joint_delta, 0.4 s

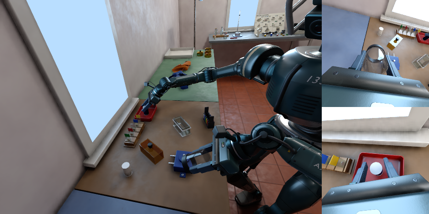R joints 28 60 -23 86 -134 52 23, 590 -497 57, 71 -13 -69, -18 -98 0, 47. L joints 87 47 -87 121 49 -55 -126, 518 75 186, 67 -42 -61, -53 -85 0, 53. Torso joints 298. Base. Camera 669 368 603, -18 -82 -54, -96 28 -10

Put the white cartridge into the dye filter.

R570487488536517575482519 L500500500500500500500488 B500500500
